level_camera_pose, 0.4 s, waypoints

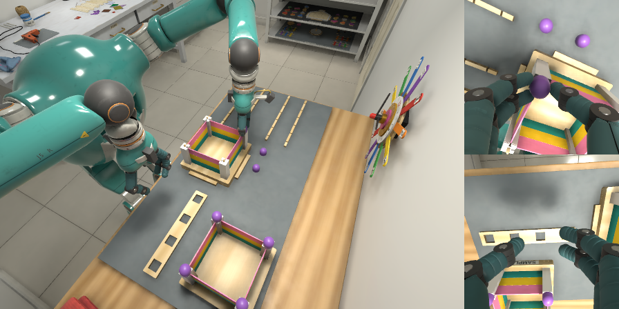R -201 478 299, 1 100 0, 45 0 89, 39, tips 0 -29 146, 12 28 147, -12 28 146. L 20 525 514, 0 100 -1, -10 -1 -99, 17, tips 0 18 146, 12 -18 148, -12 -16 147. Camera 651, -2 79 61, 100 3 0
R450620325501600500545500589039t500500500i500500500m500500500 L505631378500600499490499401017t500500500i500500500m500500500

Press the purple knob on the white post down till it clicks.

L505630378500600499490499401000t500490496i500508497m500504498
